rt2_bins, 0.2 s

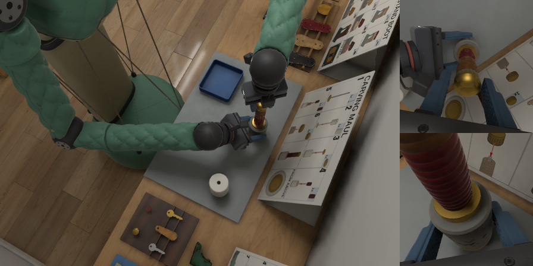R 690 -69 55, 52 64 -57, 78 -63 0, 59. L 691 -69 228, 0 0 -100, 78 63 0, 40. Camera 808 -527 1213, -23 29 -93, 89 45 -8

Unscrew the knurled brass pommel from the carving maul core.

0 128 128 128 128 128 128 141 128 128 128 128 128 127 255
